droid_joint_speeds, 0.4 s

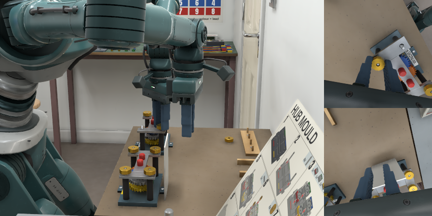R joints 101 58 -109 124 -91 79 -98, 370 -224 151, 0 0 -100, -30 -96 0, 21. L joints 99 13 -117 115 -92 64 132, 327 12 85, 0 0 -100, -53 85 0, 23. Torso joints 392. Base. Camera 248 -1188 485, 6 96 -28, 100 -7 -1

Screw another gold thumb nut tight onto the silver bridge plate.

[0.00, 0.00, 0.00, 0.00, 0.00, 0.00, 0.00, 0.81, 0.01, -0.01, -0.01, -0.01, 0.02, -0.02, -2.21, 1.00, 0.001, 0.000, 0.000, 0.000]
